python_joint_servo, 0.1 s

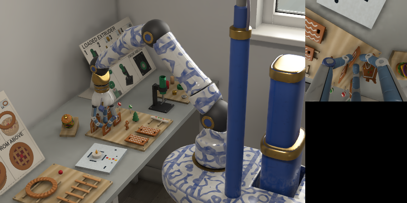R joints 10 39 2 91 -2 49 -8, 566 -75 48, 0 0 -100, 100 1 0, 21, tips 0 -18 147, 16 9 147, -16 9 147. Torso joints 440. Base. Camera -475 1357 1085, 44 -76 -48, -88 -48 -4
arm.servo_j([0.166, 0.678, 0.029, 1.596, -0.028, 0.863, -0.135])
arm.gripper.move(0.021)
arm.move_thumb(0.000, -0.018, 0.147)
arm.move_index(0.016, 0.009, 0.147)
arm.move_middle(-0.016, 0.009, 0.147)
torso.move(0.440)
base.move(0.000, 0.000, 0.000)

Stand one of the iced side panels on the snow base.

arm.servo_j([0.166, 0.685, 0.029, 1.599, -0.028, 0.853, -0.134])
arm.move_index(0.016, 0.010, 0.147)
